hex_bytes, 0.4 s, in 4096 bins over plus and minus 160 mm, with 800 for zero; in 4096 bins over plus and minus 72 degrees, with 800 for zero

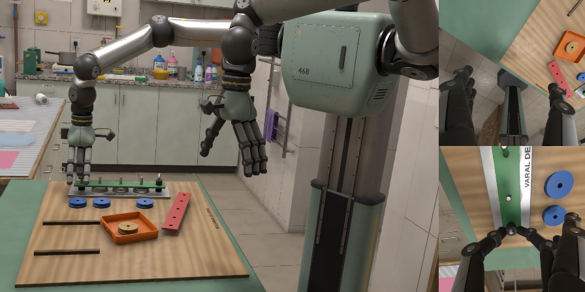R -374 451 1342, 0 100 1, 18 1 -98, 15, tips 0 -17 145, 23 92 138, 0 15 147, -23 83 143. L 44 264 956, 0 100 0, -71 0 71, 126, tips 0 76 145, 23 -74 147, 0 -74 147, -23 -74 147. Base. Camera 527, 2 24 97, 100 -9 0

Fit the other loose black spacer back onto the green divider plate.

7FB80487B800800800FFF8008008008007C2826800800800800800800800800800800800800000800800800800800800800800800800800800800800800
